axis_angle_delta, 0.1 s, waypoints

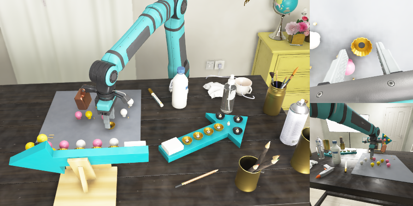R 725 -118 38, 0 0 -100, 99 17 0, 51. Camera 1551 369 834, -75 -27 -60, -33 94 0

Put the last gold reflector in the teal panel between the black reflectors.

position: 0.1 0.0 -0.3; rotation: -0.59 -0.40 0.70 0.1
